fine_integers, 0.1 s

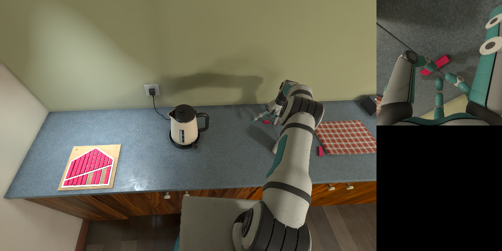R 721 -278 37, 0 1 -100, 100 -7 0, 27, tips 0 -22 133, 113 -36 129, 12 17 133, -13 17 133, -112 -37 129. Base. Camera 18 184 906, 58 4 -81, 6 -100 0
72105,-27825,3653,-22932,-21418,-83,2682,0,-2170,13265,11302,-3642,12885,1225,1712,13290,-1258,1740,13264,-11245,-3682,12945,0,0,0

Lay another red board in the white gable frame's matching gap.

72111,-27739,3651,-22940,-21429,-52,2663,0,-2177,13268,11313,-3638,12876,1238,1717,13285,-1270,1745,13258,-11253,-3693,12974,238,-1851,-4
